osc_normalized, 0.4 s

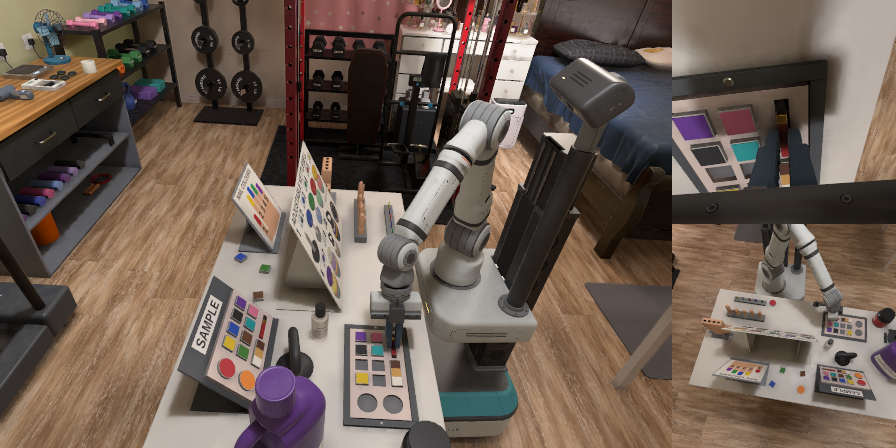R 347 380 827, -3 31 -95, -100 8 6, 8. Camera 553 981 1607, -7 -80 -59, -100 5 5

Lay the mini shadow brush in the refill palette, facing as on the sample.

[-0.001, -0.001, -0.003, 0.000, 0.000, 0.000, 0.59]
